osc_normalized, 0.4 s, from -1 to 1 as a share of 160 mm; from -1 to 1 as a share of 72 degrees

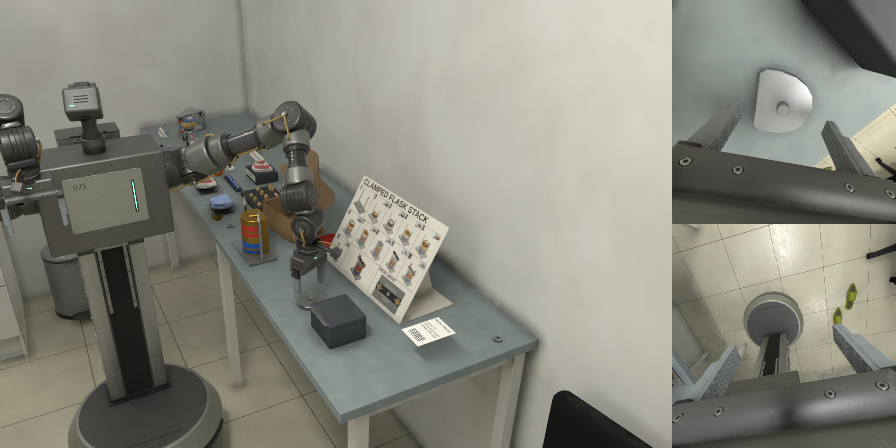R 342 -181 350, 0 0 -100, 0 -100 0, 110. L 482 469 55, 0 -1 -100, 45 -89 1, 95. Base. Camera 1850 -134 1039, -79 40 -46, 45 89 -1

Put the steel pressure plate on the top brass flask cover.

[0.000, 0.000, 0.000, 0.000, 0.000, 0.000, -1.00, 0.004, 0.001, -0.192, 0.000, 0.000, 0.013, -0.74, 0.000, 0.000, 0.000]
